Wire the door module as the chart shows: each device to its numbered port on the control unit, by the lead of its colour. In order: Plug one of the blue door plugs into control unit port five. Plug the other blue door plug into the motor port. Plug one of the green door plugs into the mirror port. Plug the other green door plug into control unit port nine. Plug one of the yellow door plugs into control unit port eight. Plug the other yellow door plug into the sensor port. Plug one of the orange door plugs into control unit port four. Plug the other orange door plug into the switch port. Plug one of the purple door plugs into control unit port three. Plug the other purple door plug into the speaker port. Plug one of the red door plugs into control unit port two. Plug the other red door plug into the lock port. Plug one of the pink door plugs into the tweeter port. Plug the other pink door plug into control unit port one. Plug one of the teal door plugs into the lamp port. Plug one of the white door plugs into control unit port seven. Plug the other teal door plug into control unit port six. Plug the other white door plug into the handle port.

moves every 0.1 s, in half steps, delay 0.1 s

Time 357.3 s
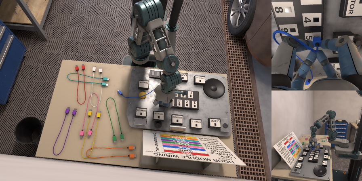C568 R538748335498600497421496439009t500480656i523500657m500508651r491500651e514643391

R499510502
R500516500
R500518500
R500516500
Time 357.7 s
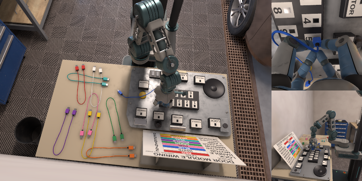C568 R538750335498600496420496440009t500480656i523500657m500508651r491500651e514643391

R500518500
R502520501
R502520501
hold
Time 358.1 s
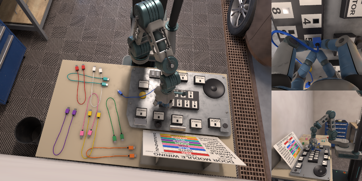C568 R538751335499600496420497440009t500480656i523500657m500508651r491500651e514643390

hold
R500506500
R500500500
R500498500
R500496500
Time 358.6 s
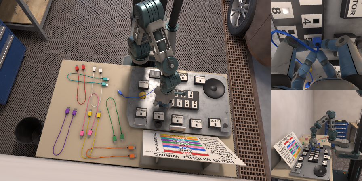C568 R538751335499600496420497440009t500480656i523500657m500508651r491500651e514643390

hold
R500496500
hold
hold
Rt500520489i467500480m500483488r517500488
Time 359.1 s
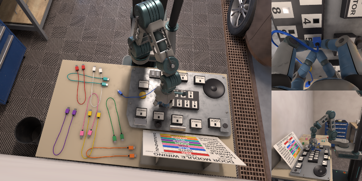C568 R538751335498600497421496439009t500480656i523500657m500508651r491500651e514643390

Rt500509495i481500490m500497497r503500497
Rt500496500i499500498m500514504r486500504
Rt500491501i506500500m500520506r481500506
Rt500491501i506500500
Rt500493501i505500501r490500503
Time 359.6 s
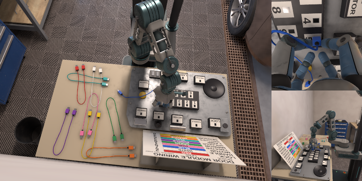C568 R538750335498600497421496439030t500473657i527500657m500522656r477500656e514643390

Rt500498500i502500500
Rt500501500
Ri499500500
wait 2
R500482500495500497500t500499500i501500500m500502500r499500500
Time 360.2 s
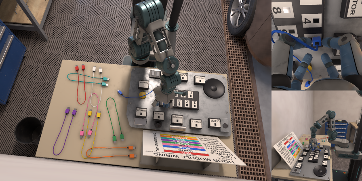C568 R538750335498600497421496439039t500471657i529500657m500529657r471500657e514643390

R499460502487500494500
R497424505475500487500r499500500e441492586
R490400508465502483500
R457404516472510488500
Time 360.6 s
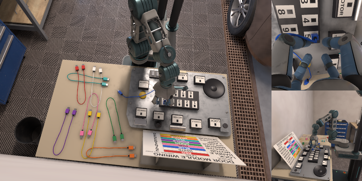C568 R538739335504598483420493440042t500470657i530500657m500530657r470500657e508642400

R422428524486518495500t500496500i504500500m500503500r496500500
R403456528501526503500
R396478530510532507500i503500500m500503500
R399492530515536510500
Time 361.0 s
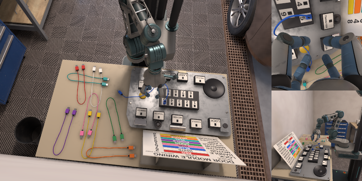C568 R522725341504596474412490453048t500466657i533500657m500533657r467500657e494645422

R401498527516538511500
R404504526518542513500
R407512526523544513500
R411524523526548515500
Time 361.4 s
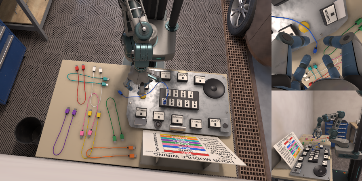C568 R501725347491599486403488478049t500466657i534500657m500534657r466500657e494645425

R414538523531550519500
R423558520535544524500
R435574516538534526500
R454584510539518525500
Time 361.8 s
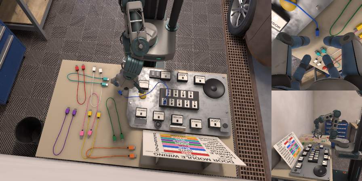C568 R483736353476596517403475507049t500466657i534500657m500534657r466500657e499642404

R472586505535504519500
R488570504528498512500
R496546502522498508500
R497522501
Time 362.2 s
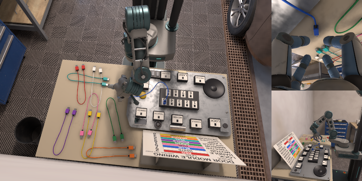C568 R479749354469588536406465503049t500466657i534500657m500534657r466500657e503645385

hold
R500500500500500500500
hold
hold
